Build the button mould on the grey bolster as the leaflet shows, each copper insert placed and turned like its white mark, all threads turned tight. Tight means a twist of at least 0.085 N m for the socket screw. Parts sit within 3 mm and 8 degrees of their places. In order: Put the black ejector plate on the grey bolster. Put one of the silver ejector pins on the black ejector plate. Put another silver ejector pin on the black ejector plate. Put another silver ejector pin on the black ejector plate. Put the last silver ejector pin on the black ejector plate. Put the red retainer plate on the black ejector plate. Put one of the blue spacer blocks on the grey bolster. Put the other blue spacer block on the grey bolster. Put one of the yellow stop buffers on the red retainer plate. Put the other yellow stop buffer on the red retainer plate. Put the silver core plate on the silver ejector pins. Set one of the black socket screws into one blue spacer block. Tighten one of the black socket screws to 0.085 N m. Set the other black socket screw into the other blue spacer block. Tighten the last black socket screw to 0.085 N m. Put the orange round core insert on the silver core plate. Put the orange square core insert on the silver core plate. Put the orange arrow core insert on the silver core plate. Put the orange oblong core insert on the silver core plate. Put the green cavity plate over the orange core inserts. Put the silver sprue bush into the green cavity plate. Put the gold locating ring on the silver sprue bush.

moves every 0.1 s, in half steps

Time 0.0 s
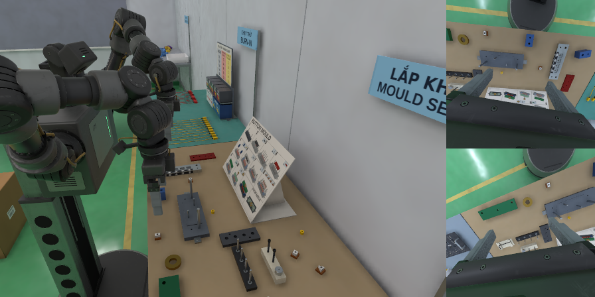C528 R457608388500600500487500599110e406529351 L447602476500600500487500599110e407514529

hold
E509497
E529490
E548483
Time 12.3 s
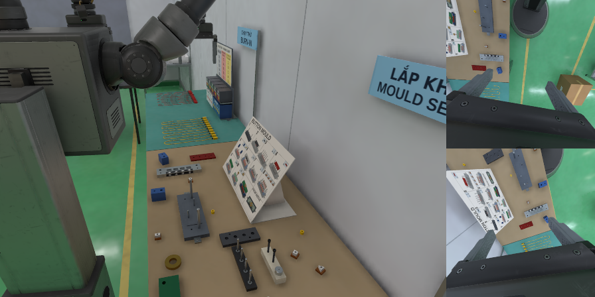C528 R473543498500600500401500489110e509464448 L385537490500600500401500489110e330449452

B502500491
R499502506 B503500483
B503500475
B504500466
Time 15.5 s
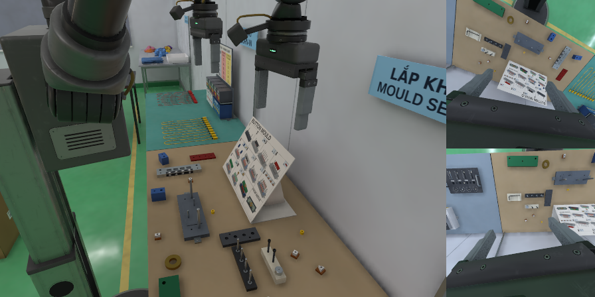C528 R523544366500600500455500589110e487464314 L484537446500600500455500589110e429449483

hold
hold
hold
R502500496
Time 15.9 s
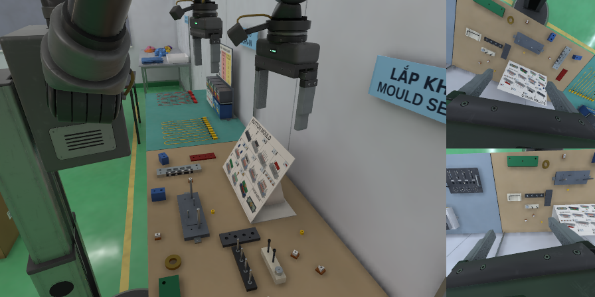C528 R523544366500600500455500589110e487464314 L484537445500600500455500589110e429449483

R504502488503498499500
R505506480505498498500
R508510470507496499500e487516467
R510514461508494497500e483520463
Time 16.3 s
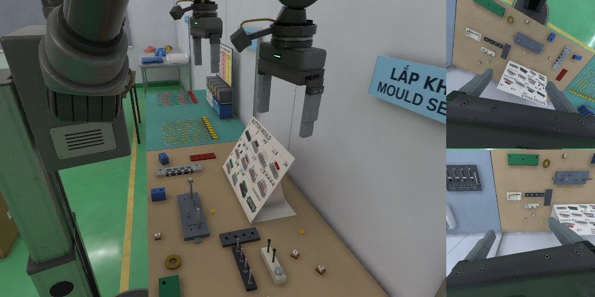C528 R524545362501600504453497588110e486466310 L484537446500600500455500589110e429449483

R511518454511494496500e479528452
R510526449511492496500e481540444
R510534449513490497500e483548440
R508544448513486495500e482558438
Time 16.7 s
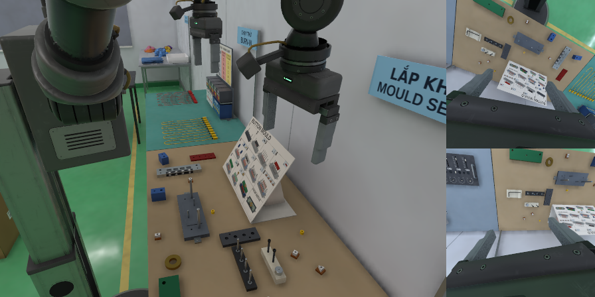C528 R527551351502599513447490584110e482475298 L484537446500600500455500589110e429449483

R506554452515484496500e482568437
R503566457517480497500e485578439
R501576467518476495500e490588444
R496586480518470495500
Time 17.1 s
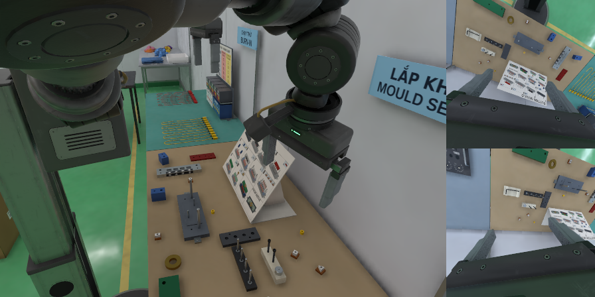C528 R527566343502596526434481573110e479491285 L484537445500600500455500589110e429449483

R493594496518466495500
R491602513519462494500e511612468
R488606534520456492500e521620479
R482606554518450491500e534620494
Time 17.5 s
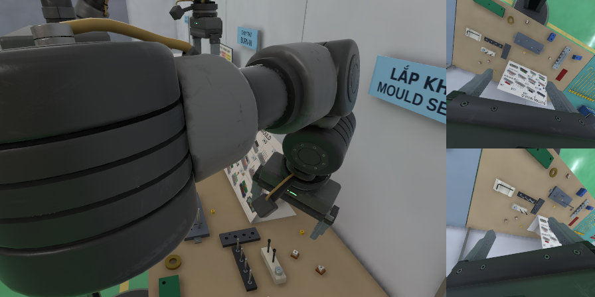C528 R525587347496592540415476547110e481514278 L484537445500600500455500589110e429449483

R480604573519444489500e547616512
R477600591518438486500e554610526
R473590600517434484500e558602540
R467580608516430481500e568590556
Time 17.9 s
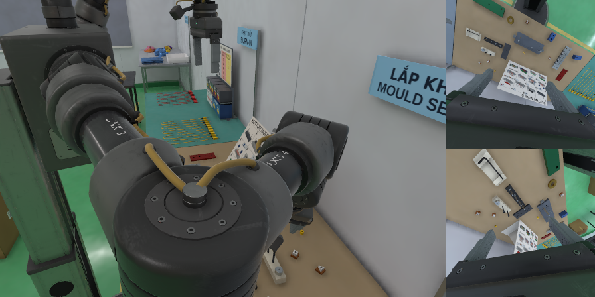C528 R520608366484587547402482501110e492538283 L484537445500600500455500589110e429449483

R465572612515426478500e572574567
R466560610512424475500e578558581
R463552602509422473500e576544586
R461546597508420470500e576530595
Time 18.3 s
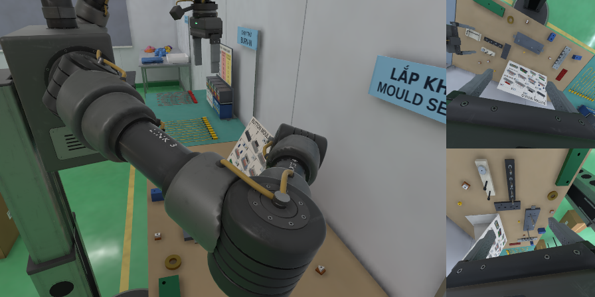C528 R512620388474587542416501446110e508551300 L484537446500600500455500589110e429449483

R465538585506420470500e571516600
R471532573504420469500e568498602
R478528558500422469500e562482600
R485524544498426468500e553478600
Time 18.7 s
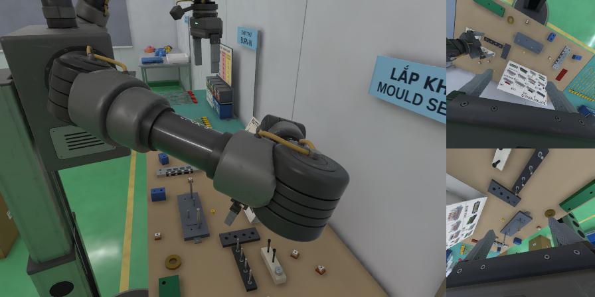C528 R507627403473592528461517409110e522551321 L484537446500600500455500589110e429449483

R493520532495428469500e545472594
R502514523494434472500e538462586
R509510513494438472500e531456582
R516508508491442473500e525458577
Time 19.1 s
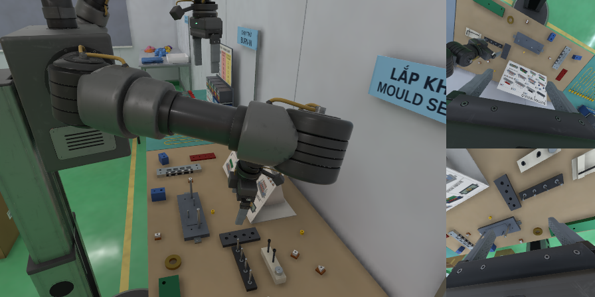C528 R507630407483598514511516402110e530544339 L484537446500600500455500589110e429449483

R519506503489448477500e519456570
R522502500490456479500e514458558
R521498497491464482500e508466551
R520498496492470485500e506470537
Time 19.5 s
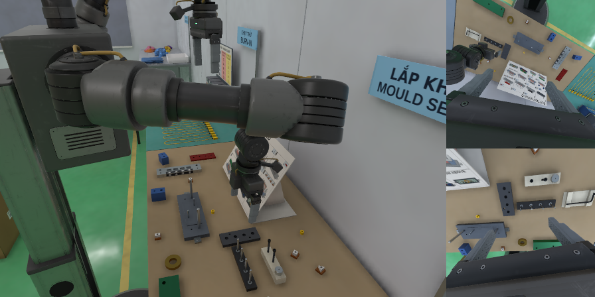C528 R512631407494600503542505409110e533536352 L484537446500600500455500589110e429449483

R517498497493476488500e505476531
R513498497495484491500e501484525
R506498496496492496500e502492510
R503498499499496497500
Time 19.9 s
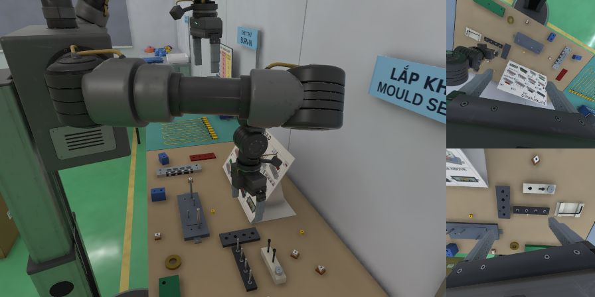C528 R514630406500600500551500414110e534532357 L484537446500600500455500589110e429449483

hold
hold
hold
R500508509500504500460
R498520521500510500500
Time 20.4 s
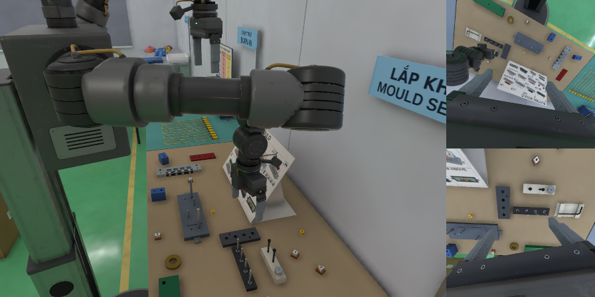C528 R514631407500600500551500414110e534533357 L484537446500600500455500589110e429449483

R496542540500518500500
R495562555500524500500
R495578564500528500500e491558572
R494590566500528500500
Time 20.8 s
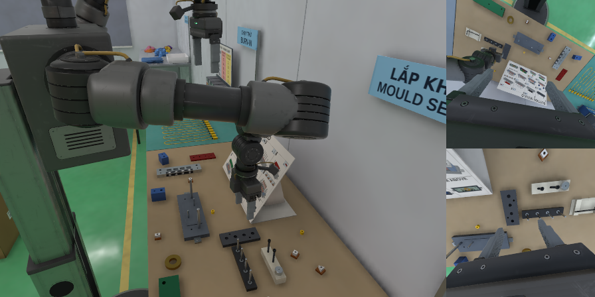C528 R513643417500600500536500407070e533543369 L484537446500600500455500589110e429449483

R495598551500522500500
R496602531500514500500
R498590513
R499572502501502498500
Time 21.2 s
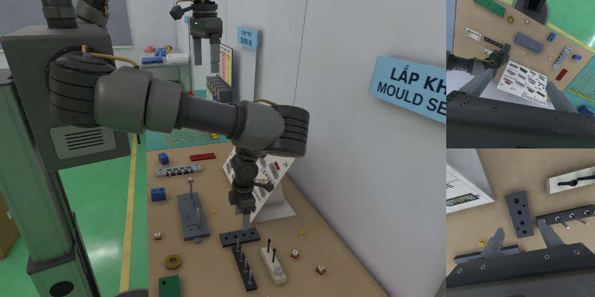C528 R512663425499600499526499403070e528558378 L484537446500600500455500589110e429449483

R501548498
R499530497
R500514500
hold
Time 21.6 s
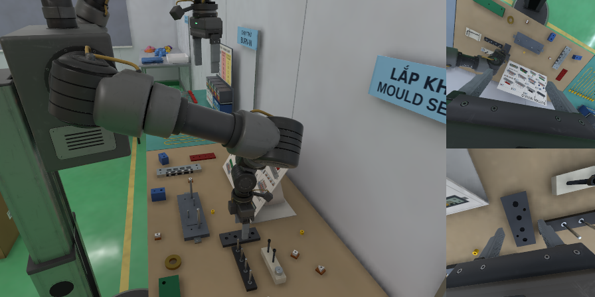C528 R512671425500600499526500403070e526563379 L484537446500600500455500589110e429449483

hold
hold
R500508500
R500520500
R498534499
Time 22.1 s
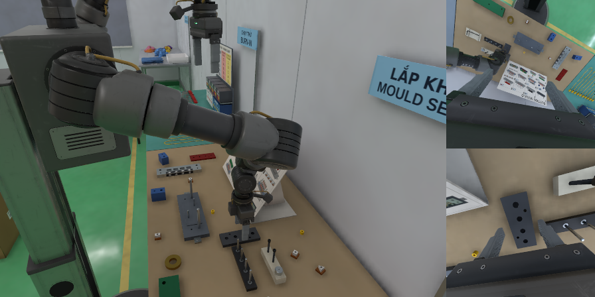C528 R513673425500600500525500403070e526565379 L484537446500600500455500589110e429449483

R498540499 L500500500
R498532499
R500520500
R500510500503500499500
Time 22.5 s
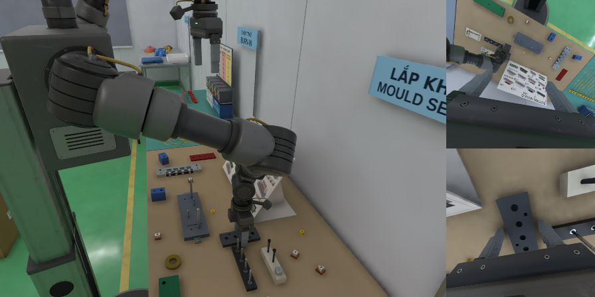C528 R512679425500600499525499403070e523569380 L484537446500600500455500589110e429449483

hold
hold
R500500500500500500471
hold
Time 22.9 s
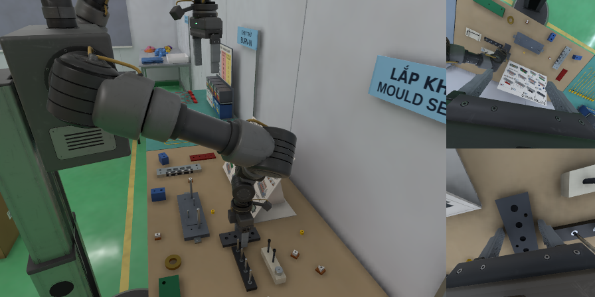C528 R512680425500600501526501403070e523569379 L484537446500600500455500589110e429449483

hold
hold
hold
hold
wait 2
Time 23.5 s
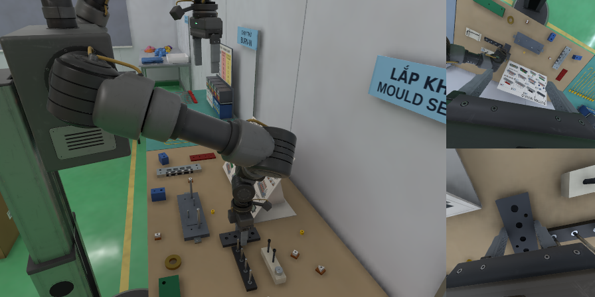C528 R512680425500600500526500403054e523569380 L484537446500600500455500589110e429449483

L495512511500496500500
R500496500 L490530524500492500500
R500484500e507484504 L485558548500484500500
R499462502 L481580566500476500500
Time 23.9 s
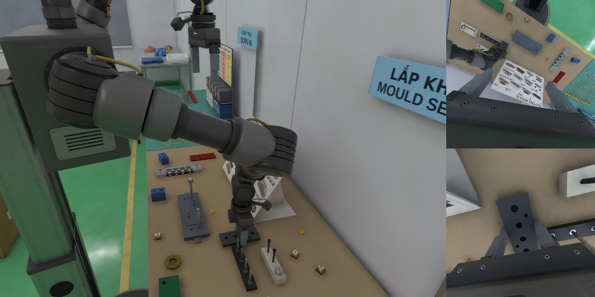C528 R512678424500600501526501403054e524569380 L482546452500600500448500585110e430451488

R500426504 L474594581500472500500
R496396503500496500500 L469600585500470500500
R487386509500486500500 L469604585500470500500e529540568
R474396516499476502500 L470602583500470500500e531548569
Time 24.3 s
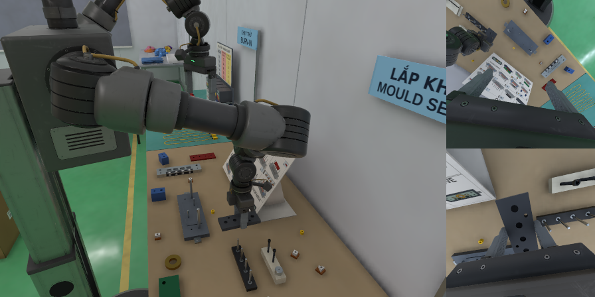C528 R511658426500600501532501405054e529556378 L476567470499600500431500572110e436458503

R455420532499458502500 L470604583500470500500e536568589
R439448542498444499500 L471604586501468498500e536592609
R427476549498432499500 L472604589501470498500e528610616
R420488554500424500500 L471604591500470500500e515620614
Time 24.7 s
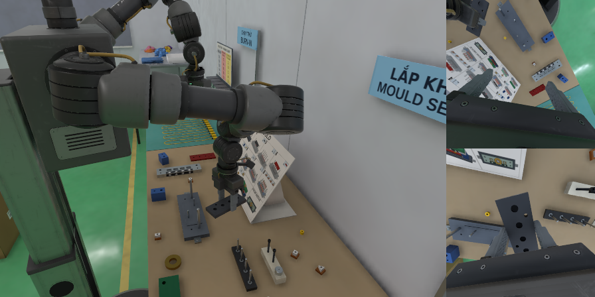C528 R498650434500600500568500426054e528549389 L471589488500600500416500555110e443476524

R415494554499420502500 L470604588500470500500e500624609
R414496553500420500500 L469604585503468499500e487630603
R416496552500422500500 L470604583503470499500e470628597
R419496551502424501500 L473602582501470498500e454628589
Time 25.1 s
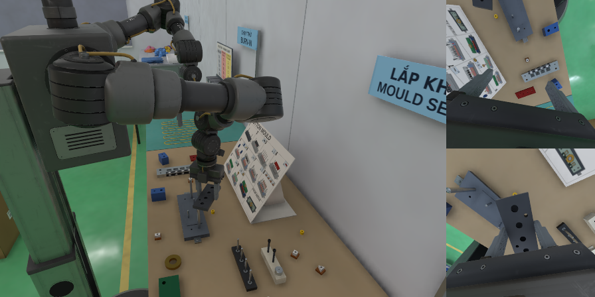C528 R481650445500600500597500476054e520549407 L464611505500600500406500535110e440503546

R422496549502428501500 L473604587500468500500e444622577
R431498544500436500500 L473604587500468500500e441606560
R445508535500448500500 L472604584503470499500e433602554
R459524524500462500500e467530531 L474600581503472499500
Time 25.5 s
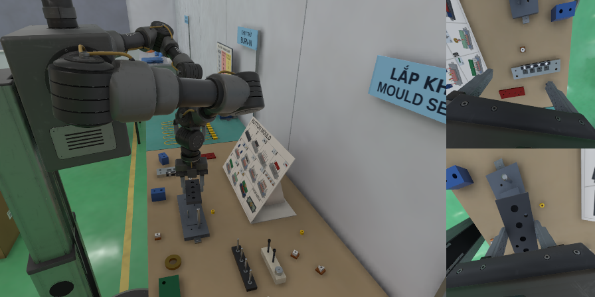C528 R468651454500600500598500519054e510549422 L458633523499600500401500513110e427527560

R479544512500480500500e477556506 L478586572501474498500
R492560503500492500500 L482570558501478498500
R501552498 L490548539501484498500
R501532498e494534490 L495530524501490498500
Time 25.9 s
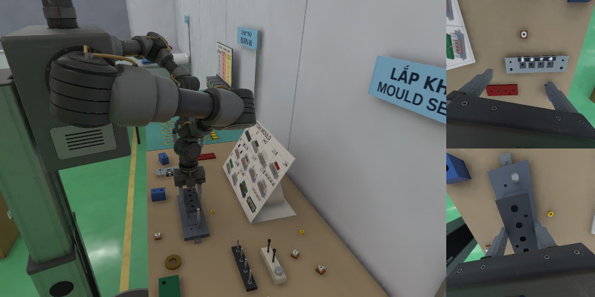C528 R466662455500600500597500525054e506560422 L455647534500600500400500499110e418538564

R501512498 L496512512
hold
hold
L501500498
hold
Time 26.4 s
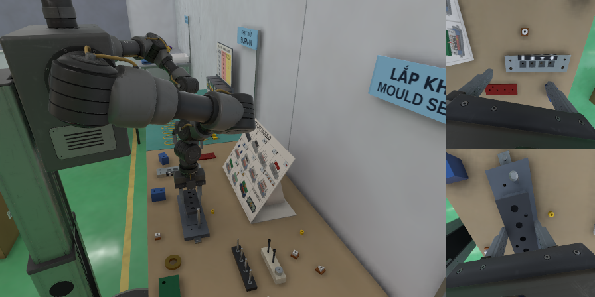C528 R466664455500600500597500525054e505563421 L455648535501600500400501498110e417539565

R498498499
R496502498500498500500
R496506498
R498506499
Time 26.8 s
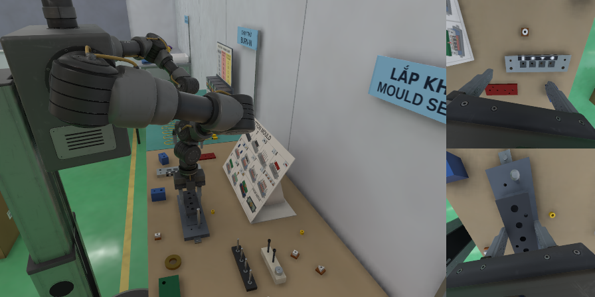C528 R465665455500600500597500526054e505563421 L455648535501600500400501498110e417539564

R501506498
R501506498
R500508500
R498508499e496516494
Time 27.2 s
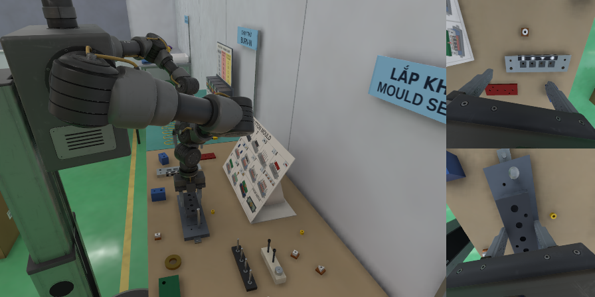C528 R465667455500600500597500526054e504565421 L455648535501600500400501498110e417539564

R498508499e496522489
R500506500e499522488
R500506500
R498506499
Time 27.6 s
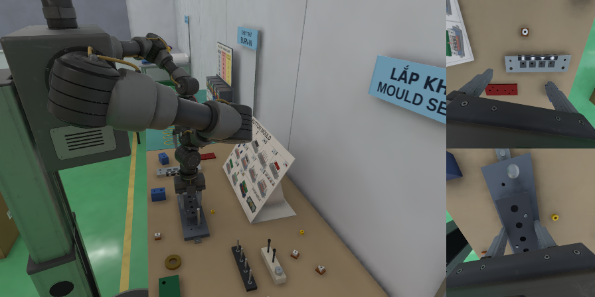C528 R465670455500600500597500526054e504570418 L455648535500600500400500498110e417539564

R500506500
R500508500
R500508500
R498506499
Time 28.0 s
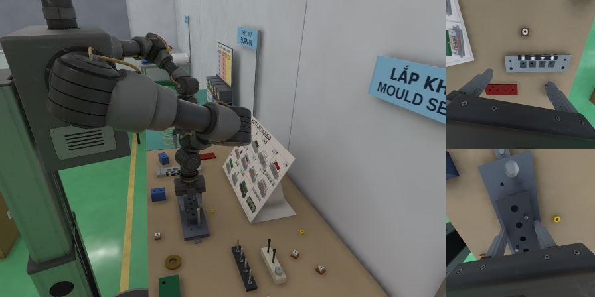C528 R465672455500600500597500526054e503571418 L455648535501600500400501498110e417539565

R498506499
R500506500
R500508500
R500506500
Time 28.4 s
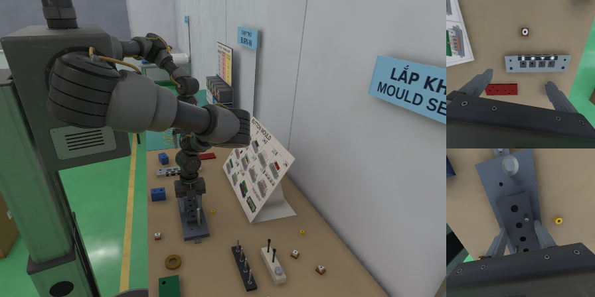C528 R465674455500600500597500526054e502572418 L455648535501600500400501498110e417539565

R498504499
hold
hold
R500496500
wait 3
R500500500500500500510
hold
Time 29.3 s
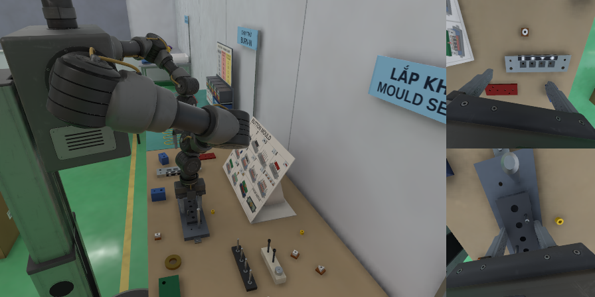C528 R465675455500600500597500526054e502573418 L455648535501600500400501498110e417539565

hold
hold
R501494498
R501482498
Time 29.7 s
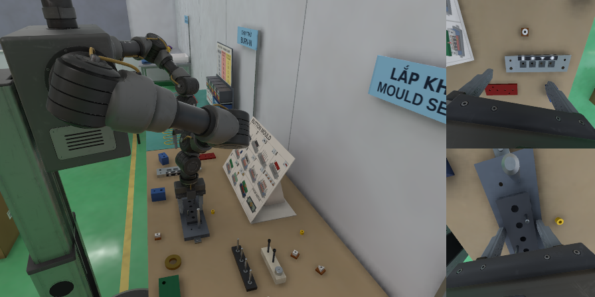C528 R465674455500600500597500526064e502573418 L455648535501600500400501498110e417539565

R501462498
R498432499
R501414498
R505412494500504500500
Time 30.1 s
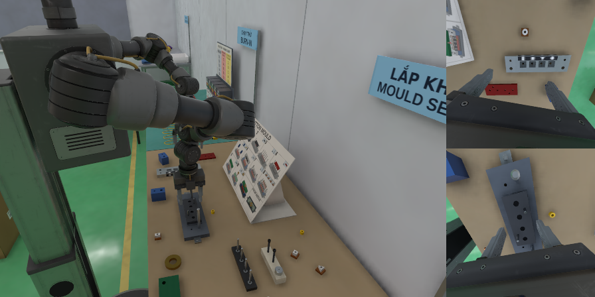C528 R465662455500600501597500526064e506565419 L455648535501600500400501498110e417539565

R514426485498510499500
R529452468498520499500
R548476448499532502460
R568492426499546502460
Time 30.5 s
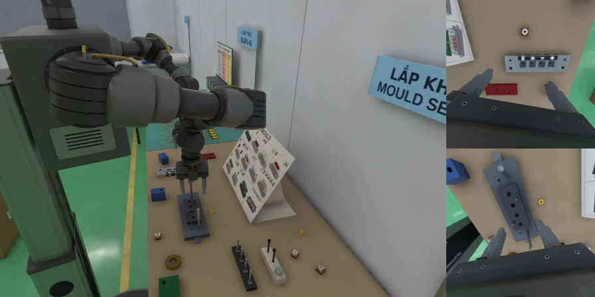C528 R471651449500600501599500512064e514558413 L454648535501600500400501498110e417539565

R581498413500556500460
R586500406500558500462
R584500407500558500500
R583500409498558499500e539488381
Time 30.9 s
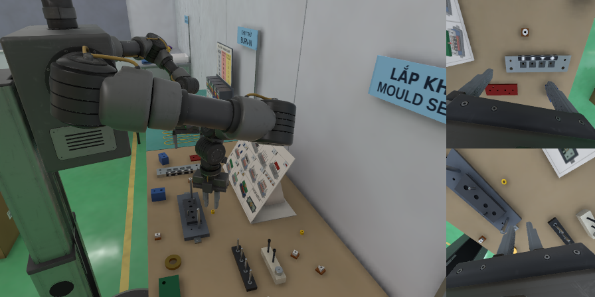C528 R489651430500600501596500471023e526557389 L455648535501600500400501498110e417539565

R581502413498556499500e531484384
R576506417500554500500e520486387
R568516426500548500500
R549532446500534500500
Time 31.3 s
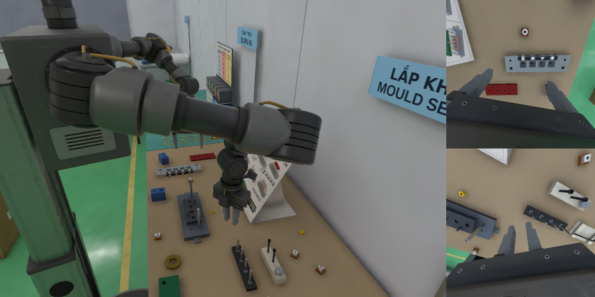C528 R505652413500600500578500437023e531555365 L455648535501600500400501498110e417539564

R530542466500520500500
R514538485500510500500
R504526496
hold
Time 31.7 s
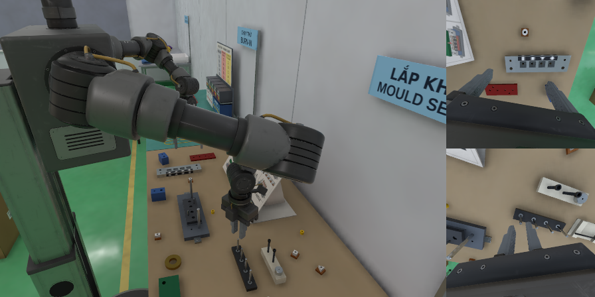C528 R509660408500600500571500430023e529559359 L455648535501600500400501498110e417539564

hold
hold
hold
R500510500
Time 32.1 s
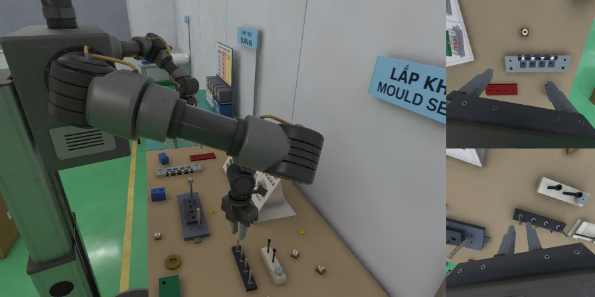C528 R509660408500600500571500430023e529559359 L455648535501600500400501498110e417539564

R499520502
R497534501
R500538500
R499532497
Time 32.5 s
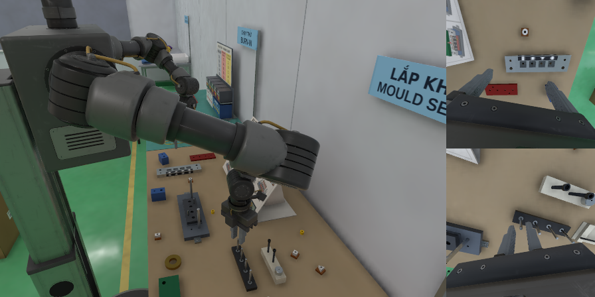C528 R509666408500600500571500430023e528563360 L455648535501600500400501498110e417539564

R500520500
R500510500
hold
hold
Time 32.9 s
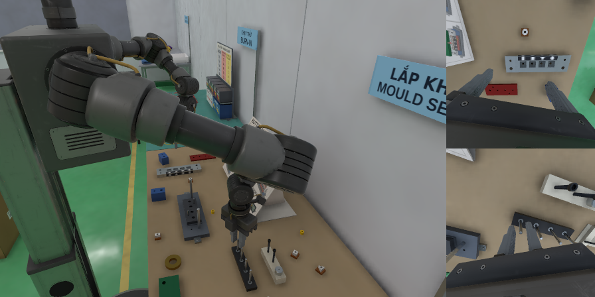C528 R509669408500600500571500430023e527565360 L455648535501600500400501498110e417539564

R500500500500500500478
hold
hold
hold
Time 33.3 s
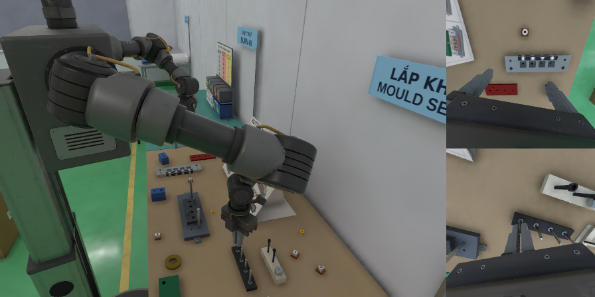C528 R509669408500600500571500430005e527565360 L455648535501600500400501498110e417539564

hold
hold
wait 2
R500482500
R500458500
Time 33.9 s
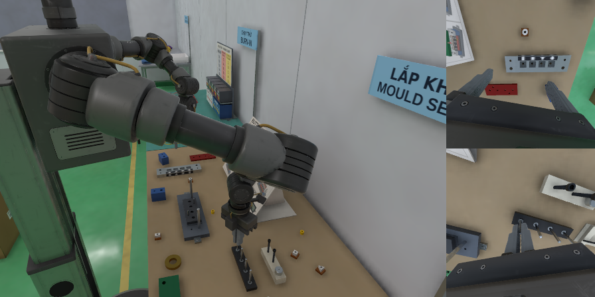C528 R509667408500600500571500430005e527565360 L455648535501600500400501498110e417539564

R499424502
R495400506e522432506
R483396521
R468410538
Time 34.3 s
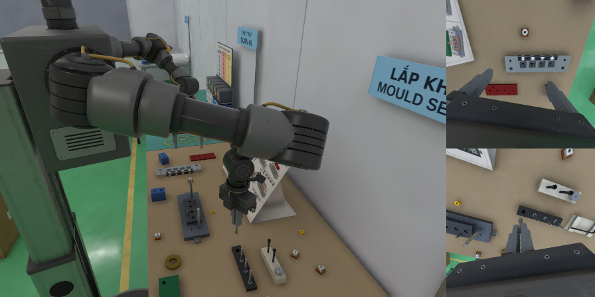C528 R507648411500600501571500430005e531553361 L455648535500600500400500498110e417539565

R449436564e505450594
R433462585e493464628
R420482599e477486642
R414494607e462490649
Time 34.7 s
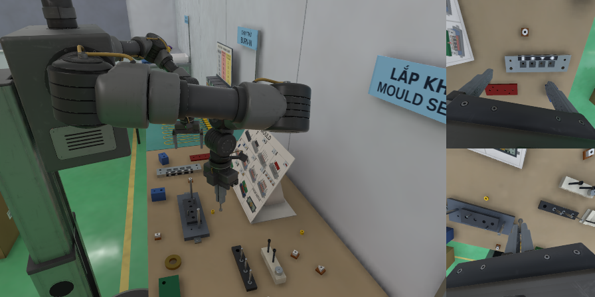C528 R492640429500600500571500430005e530546384 L455648535500600500400500498110e417539564

R410498610e448488651
R413500609e440496635
R414498607
R416500603
